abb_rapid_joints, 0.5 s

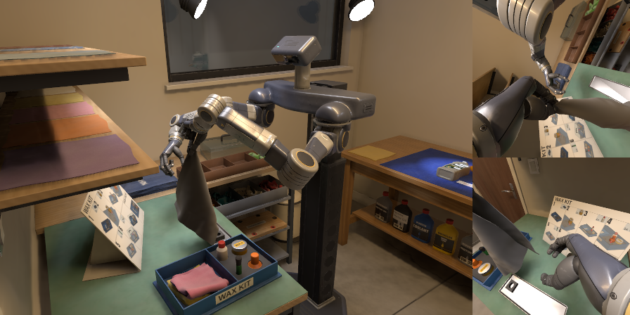R joints -20 105 108 97 -60 -102 -71, 503 -212 1052, -9 64 -76, 99 14 0, 44, tips 15 17 124, 24 76 126, 6 77 125, -10 41 66, -22 40 59. L joints 22 90 -57 73 112 -80 -66, 515 -24 1196, 31 -31 -90, 41 90 -17, 0, tips 16 -39 126, 23 -51 126, 7 -49 127, -10 -43 56, -22 -41 51. Torso joints 602. Base. Camera 955 988 1576, -49 -80 -35, -85 53 -3
T_ROB_R: MoveAbsJ [-19.6,104.5,107.6,97.3,-59.7,-101.7,-70.5], vmax, fine, tool0;
T_ROB_R: g_MoveTo 44.4;
T_ROB_R: Set_thumb [14.9,17.0,124.4];
T_ROB_R: Set_index [24.0,76.2,125.6];
T_ROB_R: Set_middle [6.4,76.6,125.2];
T_ROB_R: Set_ring [-9.9,40.7,65.9];
T_ROB_R: Set_little [-21.5,39.6,59.4];
T_ROB_L: MoveAbsJ [22.3,89.8,-56.8,73.4,111.6,-79.6,-66.3], vmax, fine, tool0;
T_ROB_L: g_MoveTo 0.0;
T_ROB_L: Set_thumb [15.5,-39.3,125.7];
T_ROB_L: Set_index [23.4,-51.4,125.9];
T_ROB_L: Set_middle [6.8,-49.1,126.6];
T_ROB_L: Set_ring [-9.6,-42.7,55.9];
T_ROB_L: Set_little [-21.8,-41.5,50.7];
Set_torso [601.6];
Set_base [0.0,0.0,0.0];

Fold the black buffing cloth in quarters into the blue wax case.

T_ROB_R: g_MoveTo 44.1;
T_ROB_R: Set_thumb [14.8,17.3,124.3];
T_ROB_R: Set_index [24.0,76.0,125.5];
T_ROB_R: Set_middle [6.5,76.4,125.2];
T_ROB_R: Set_little [-21.3,39.6,59.5];
T_ROB_L: MoveAbsJ [19.0,89.2,-53.7,67.1,115.0,-88.9,-83.4], vmax, fine, tool0;
T_ROB_L: Set_thumb [16.5,-58.8,118.8];
T_ROB_L: Set_index [21.3,-43.0,122.7];
T_ROB_L: Set_middle [5.2,-39.0,121.2];
T_ROB_L: Set_ring [-9.7,-42.9,55.9];
T_ROB_L: Set_little [-21.5,-41.5,50.6];
Set_base [0.0,0.1,0.0];
